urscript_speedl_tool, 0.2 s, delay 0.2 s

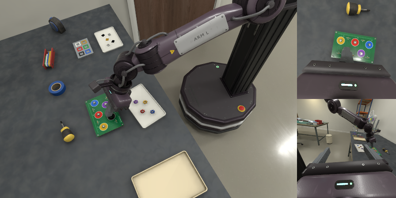R -75 453 773, 45 7 -89, -87 -20 -46, 110. L -182 605 322, -44 86 -25, -49 0 87, 0. Camera 646, -6 85 52, 100 7 0

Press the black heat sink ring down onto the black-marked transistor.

speedl(in_tool([0.000, 0.000, 0.000, 0.00, 0.00, 0.00]), a=5) # right
rq_move(0) # right
speedl(in_tool([-0.012, 0.003, 0.014, 0.00, 0.00, 0.00]), a=5) # left
rq_move(254) # left
